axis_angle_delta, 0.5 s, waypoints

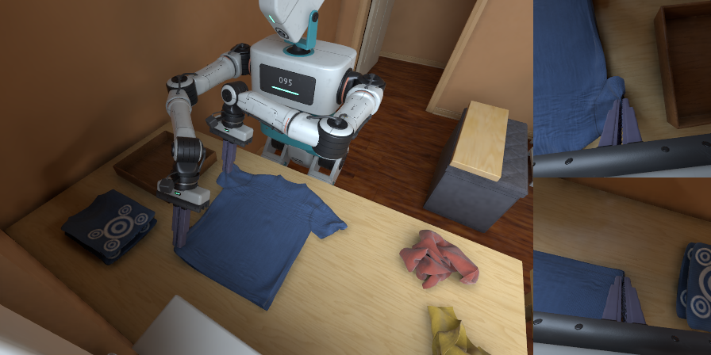R 683 -15 42, 45 7 -89, 16 -99 0, 4. L 400 -68 63, 21 -7 -98, 2 -100 7, 4. Base. Camera 894 400 690, -60 -38 -71, -53 84 0

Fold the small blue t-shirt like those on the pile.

right position: 0.0 1.7 1.7; rotation: 0.62 -0.27 0.73 0.1; gripper: 0.2
left position: 0.0 4.0 3.5; rotation: -0.98 -0.05 -0.17 4.2; gripper: 0.1
base: -0.1 0.0 0.0
